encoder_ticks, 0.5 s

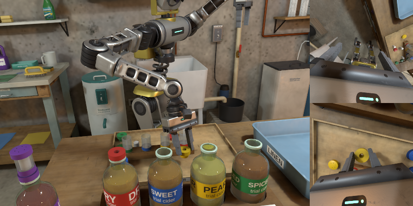R joints 64 86 -89 109 -116 57 56, 391 -452 75, 27 -13 -95, -41 -91 0, 40. L joints 136 34 -104 98 -51 97 -118, 382 128 427, 0 0 -100, 0 -100 0, 110. Torso joints 470. Base. Camera 717 -1050 529, -55 74 -38, 82 57 -5
2779,3029,1038,3286,732,2697,2690,40,3593,2429,860,3158,1464,3157,702,110,470,0,0,2048

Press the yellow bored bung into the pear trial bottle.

2889,3004,1169,3175,856,2902,2584,24,3592,2429,860,3158,1464,3156,702,110,471,0,0,2048
